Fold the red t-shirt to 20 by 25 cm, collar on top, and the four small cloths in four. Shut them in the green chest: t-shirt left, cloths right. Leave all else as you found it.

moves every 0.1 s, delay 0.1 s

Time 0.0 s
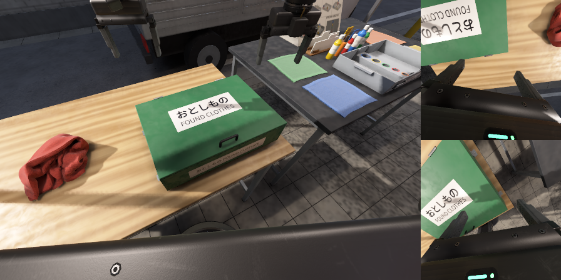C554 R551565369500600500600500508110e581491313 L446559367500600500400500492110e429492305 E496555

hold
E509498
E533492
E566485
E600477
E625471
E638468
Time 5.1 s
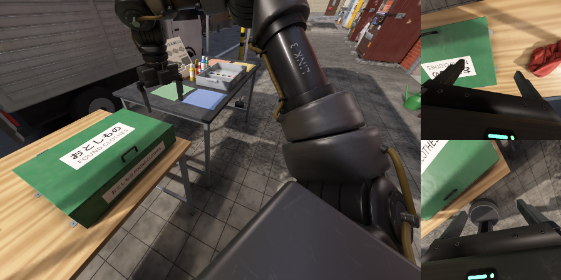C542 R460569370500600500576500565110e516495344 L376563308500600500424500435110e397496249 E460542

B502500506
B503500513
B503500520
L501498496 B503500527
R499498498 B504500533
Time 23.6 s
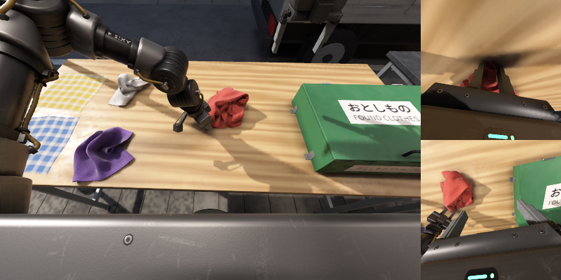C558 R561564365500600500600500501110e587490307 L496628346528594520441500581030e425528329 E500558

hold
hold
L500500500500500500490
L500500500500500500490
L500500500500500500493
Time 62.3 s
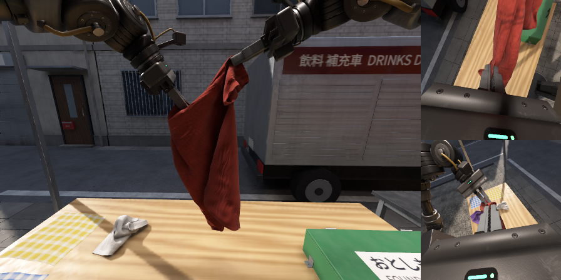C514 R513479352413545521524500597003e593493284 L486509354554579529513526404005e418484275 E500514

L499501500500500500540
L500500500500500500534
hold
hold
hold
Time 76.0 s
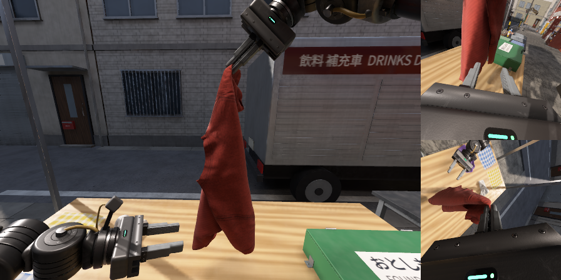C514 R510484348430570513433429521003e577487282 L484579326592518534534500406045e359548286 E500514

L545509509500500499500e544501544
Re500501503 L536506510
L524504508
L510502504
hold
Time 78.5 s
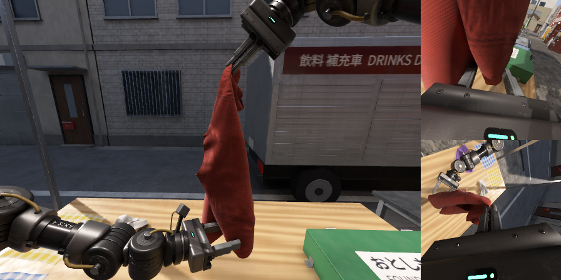C514 R510484348430570513433429521003e577488283 L516590339592514537537500407056e391558316 E500514

L505499501
hold
hold
hold
hold
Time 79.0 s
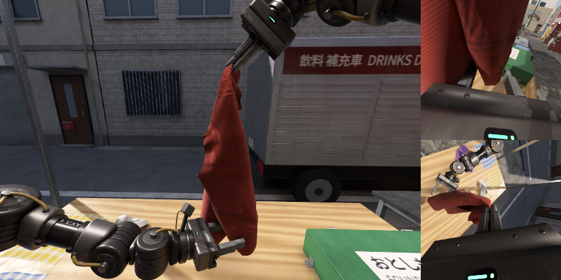C514 R510484348430570513433429521003e577488283 L518590340592514537538500407056e394558317 E500514

hold
L500500500
hold
hold
hold
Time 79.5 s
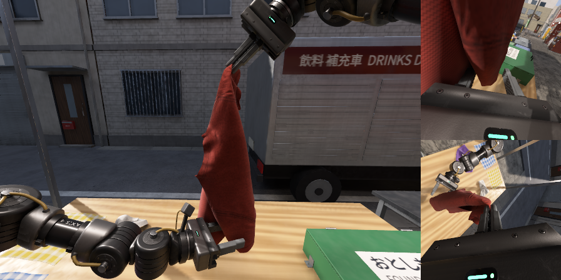C514 R511484348430570513433429521003e577488283 L518590340592514537538500407056e394558317 E500514

L500500500500500500475
hold
hold
hold
L500500499500500500497
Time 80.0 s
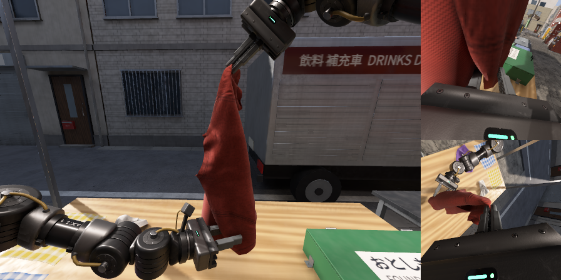C514 R511484348430570513433429521003e577488283 L518590340592514537537500407031e394558317 E500514

L500500499500500500490
hold
L500500500500500500490
L500500500500500500490
L500500500500500500495
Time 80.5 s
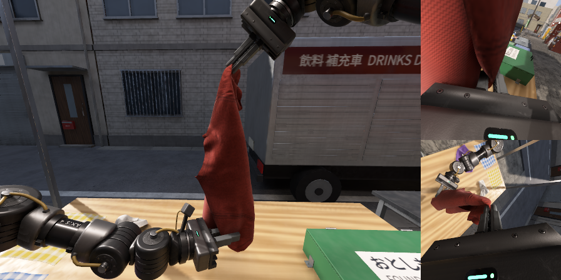C514 R511484348430570513433429521003e577488283 L518590340592514537538500407011e394558317 E500514

L500500500500500500495
L500499500500500500495
hold
hold
hold
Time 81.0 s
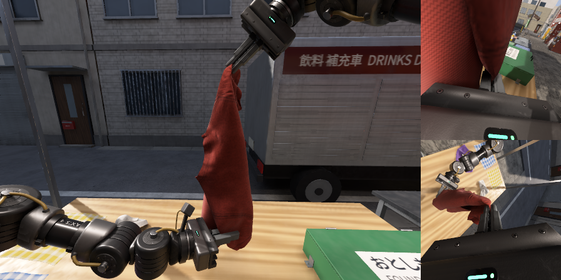C514 R511484348430570513433429521003e577488283 L518590340592514537538500407003e394558317 E500514

hold
hold
hold
hold
hold
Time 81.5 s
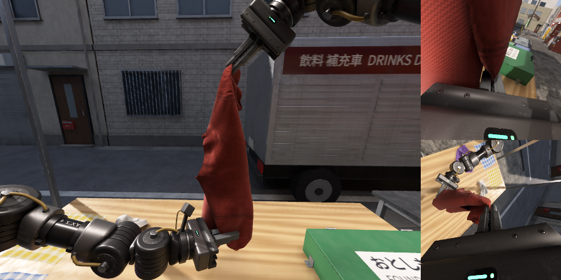C514 R511484348430570513433429521003e577488283 L518590340592514537538500407003e394558317 E500514

hold
hold
hold
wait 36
R504500498498502500500 L493499498500500502500
R509501496496504500500 L486498497499501503500
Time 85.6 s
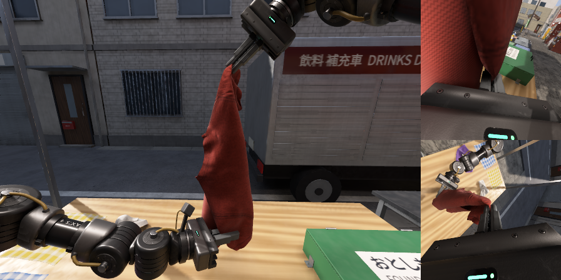C514 R511484348430570513433429521003e577488283 L518590340592514537538500407003e394558317 E500514

R515501494493507501500 L477495496499502505500
R518502492491509502500 L471493495498503506500
R521504492489511502500 L467490494498503507500e472470477
R522505491488511501500 L466488493498503507500e472468474
R524505490488512501500 L465485493497504508500
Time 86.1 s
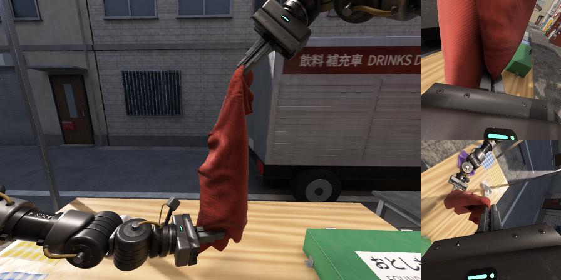C514 R518485346430570513438431538003e584486278 L506588338591523534534500406003e383549310 E500514

R523506489488512502500 L466484493497504508500
R523506489488512502500 L468483493497504508500
R523507489488512501500 L470482493498504509500
R523507488488512500500 L471479493498504510500
R523507487488511499500 L470476493498505510500e488472469
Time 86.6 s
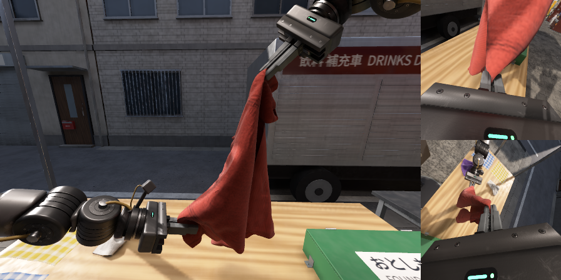C514 R529489341431571512451441564003e595486271 L489580334589536526528501404003e371535295 E500514

R523508485489510498500 L471472492497505511500e490472469
R523509485489510497500 L472469493497505511500e493474471
R523510484488511497500 L474466493498506511500e496475474
R522510485488511498500 L475465493498506511500
R522512485489511498500 L477462493498506512500
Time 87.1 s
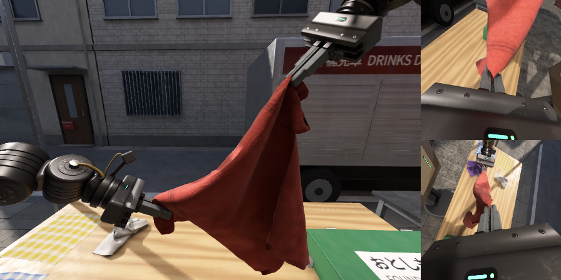C514 R541493334435575510464457583003e602485262 L474565330583553517519501402003e365522279 E500514

R521513485489510497500 L480462492498506511500
R519514486489511497500 L484462492498505511500
R516515488489511497500 L486464493499505511500
R513515492491509498500e500499493 L489468495499504509500e514479493
R511513493493507498500e495498498 L493475496500503507500e513484496
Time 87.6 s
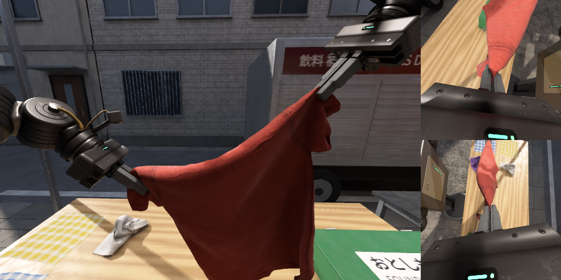C514 R551500326440579507480476595003e607484254 L464547327572569508510500401003e369510270 E500514

R508513494494507498500e496498499 L494478497500503507500
R507516493494507497500e500499497 L492476497500503507500
R510522491492509497500e505502497 L491468495499503509500e523476494
R513525490491510497500e509505500 L493463494500503510500e529473494
R512526491492510497500e511506502 L495463494500504510500e534470493
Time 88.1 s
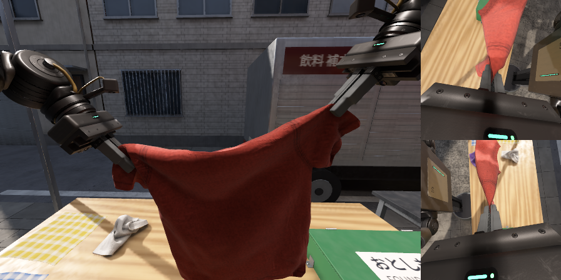C514 R556508323443582506493488599003e608484253 L460533324563577504505501400003e377500267 E500514

R510523493493509497500e511507504 L497470496500503508500
R506517495494506498500 L498478497499502506500
R502511497496504498500 L498486498
L498493499500501502500
hold
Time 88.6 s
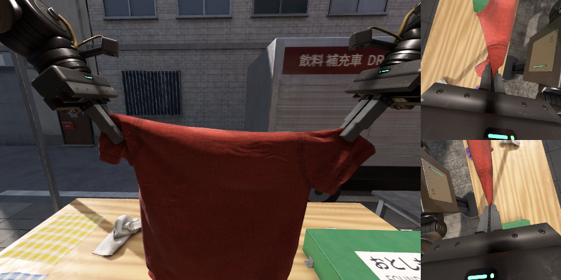C514 R560518319447585504506499600003e612488254 L458519322553585501501500400003e390488263 E500514

hold
hold
hold
E500512
E500538
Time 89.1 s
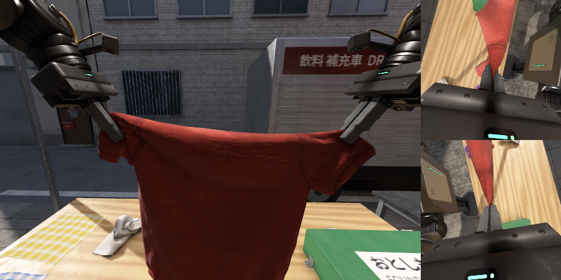C514 R560519319448585504506500600003e612488254 L458519322553585500500500400003e392488262 E500514

E500568
E500586
E500582
E500558
hold
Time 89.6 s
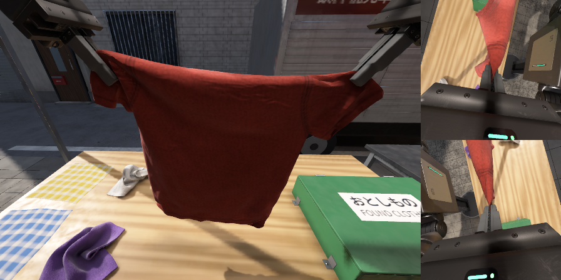C532 R560511320448585503506500600003e612480255 L457512323553585501500500400003e392480263 E500532

hold
hold
hold
hold
hold
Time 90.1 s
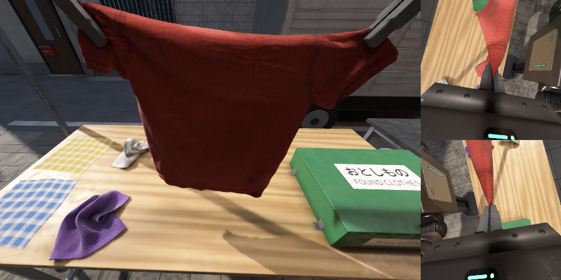C538 R560509321448585503506500600003e612478256 L457509324553585501500500400003e392478263 E500538

hold
hold
hold
hold
hold
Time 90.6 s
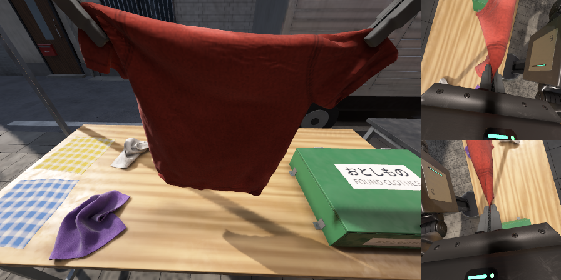C538 R560509321448585503506500600003e612478256 L457509324553585501500500400003e392478263 E500538

R499504488500500501500e516511501 L498504488500500498500
R498508474500500503500e533522499 L496508475500500497500
R498513461500500504500 L493513462500501495500e455528494
R497516455500499504500 L492516456500501494500e450537498
R497522455500499505500e549548499 L491521455500501493500e448545499
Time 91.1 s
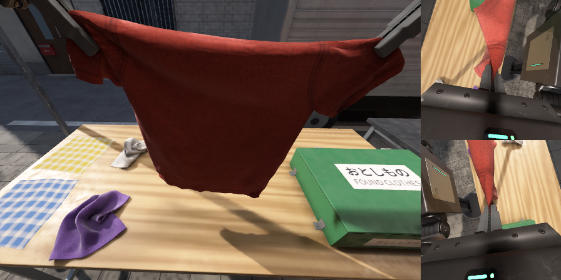C538 R559512312445583503506500600003e623486255 L456512315556583500500500400003e381484261 E500538

R496525460500499506500e544553508 L491525461499501493500e454547499
R498527468499499506500e537554510 L492528469499502493500e461548501
R499528475499499506500e529547505 L494528476499502492500
R499529483499498506500 L496529483499502492500
R499530489500498506500 L497530489499501493500
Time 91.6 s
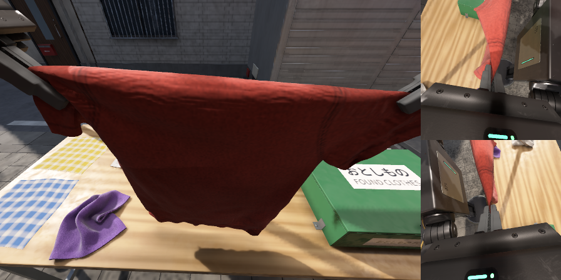C538 R558524294437578503505500600003e644510256 L452525297565576499498501400003e359507261 E500538

R499532500500499503500 L498532500
R500535511499499499500 L500534511499501501500
R501537522499499496500 L501536522500501503500
R502538529499500495500 L501538529500500504500
R501536531500500495500e494499516 L501537531500500505500e509497519
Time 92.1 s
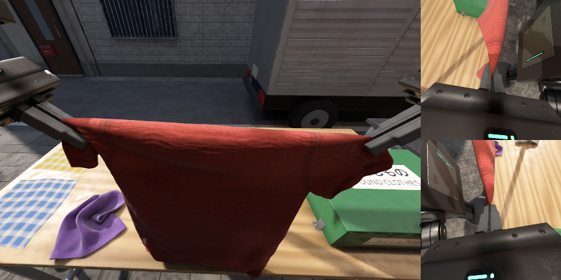C538 R557541295435576502503500600003e649522259 L452541299568573498497500400003e353518263 E500538

R501534530501500495500e493497516 L501534530501500505500e511495519
R501533529502500495500 L501532529502500505500
R501532529502501494500 L500532529502499505500
R501532531502501494500 L500532531502499506500
R501531532502501494500 L501532532502500506500
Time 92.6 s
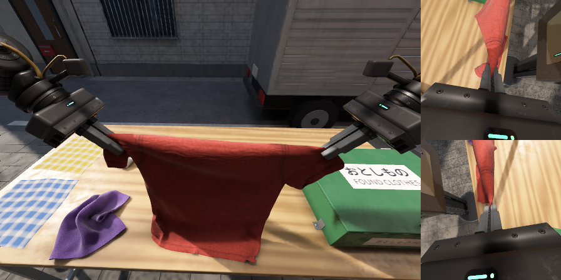C538 R558559311442582503503499600003e645521268 L452559314562579499497501400003e358517274 E500538

R502531532502501495500 L501531532503500505500
R502531532502500495500 L501531532503499505500
R501530532502500494500e486499523 L501530532502499505500e516499522
R501530532502501494500e484499524 L501529532502500505500
R501530533502501494500e484501524 L501529533502500505500
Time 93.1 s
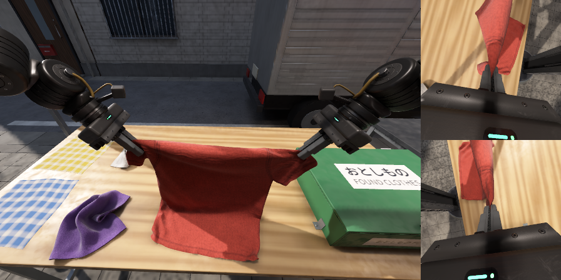C538 R558575327450587505503496600003e639522280 L453575330554584502497504400003e366518286 E500538

R501530533502501495500e484505525 L501530532502499506500
R501530533502500495500e483504524 L501531532503499506500
R501530532503501495500 L501530532504499505500
R501530532503501494500 L501530532504499505500
R501530532503501494500 L500530533504499505500
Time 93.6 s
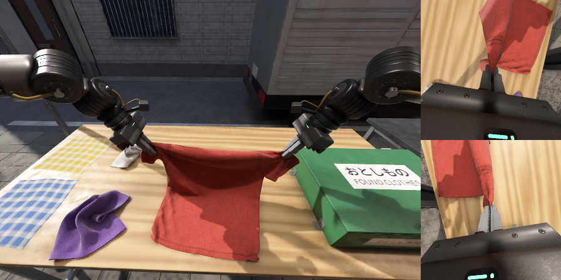C538 R559591343459591508503492600003e631523292 L453591346546589506497508400003e376520298 E500538

R501530533504501494500 L501530533504499506500
R501529533504501494500 L501530533504499506500
R501529533504501494500 L502529532504499505500
R501529533504501495500 L501529532504500505500
R501529533503501495500e478510520 L500529533504499505500
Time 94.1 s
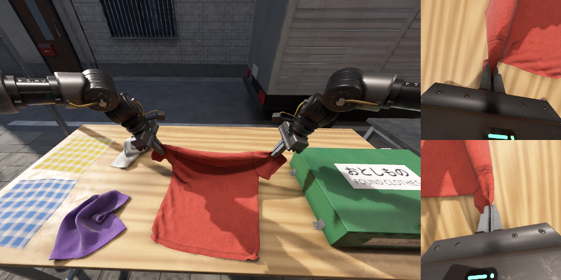C538 R559606360469594514503487599003e621529304 L454606363537592512497514401003e388526309 E500538

R501528533503501495500 L501529533503499505500
R501528533503501495500 L502528534503499504500
R501527533503501496500 L501527533503499504500
R501525531503501497500 L501524531503499503500
R501521527502501498500 L501521527503500502500
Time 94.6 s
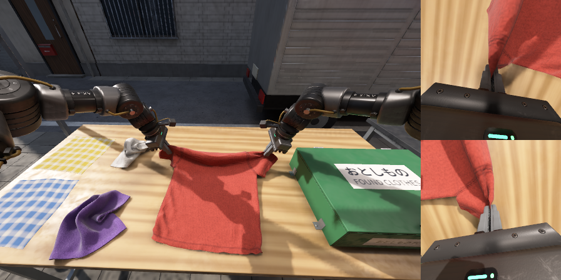C538 R560621377477595518503482598003e609536314 L454621380529594516497518402003e401534319 E500538

R501516520502501498500 L501516520502500502500
R500510514 L500511513
R500504507501500499500 L500505507
hold
R500500500
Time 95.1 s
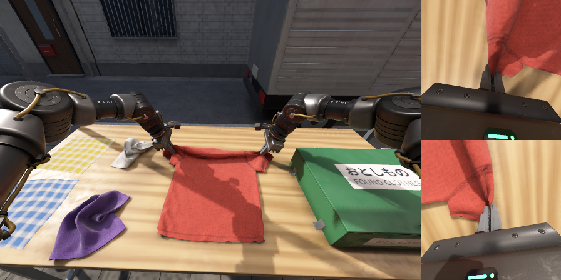C538 R560629387479596521504480598003e601542319 L455629390527595519497520402003e410541323 E500538

hold
hold
E500507
E500527
E500553
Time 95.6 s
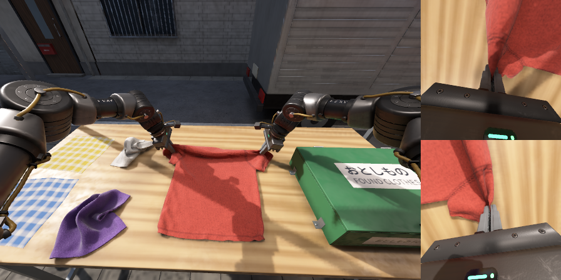C539 R560629387480596521503480598003e601541320 L455629390527595519497520402003e410541323 E500539

E500570
E500565
hold
hold
hold
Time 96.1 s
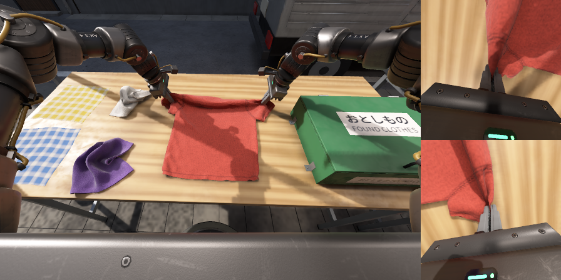C555 R560623390479596521503480598003e601536323 L454623393527594519497520402003e410535326 E500555

hold
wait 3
R497505502 L503505502
R495510504 L505510505
R496509504 L504509504
hold
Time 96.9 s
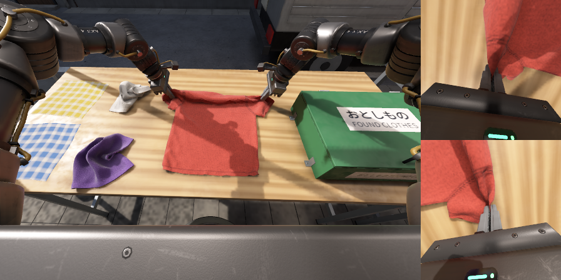C556 R559624391479596521503480598003e599537324 L455624394527594519497520402003e411536327 E500556

L500500500
hold
hold
R500501500500500500527 L500500500500500500527
hold
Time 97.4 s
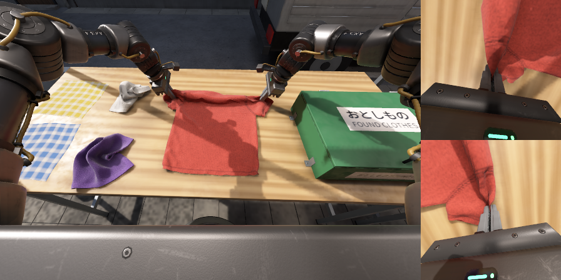C556 R559625392480596521503479598003e599537324 L456625395527594519497520402003e412537328 E500556

R500500500
hold
hold
hold
hold
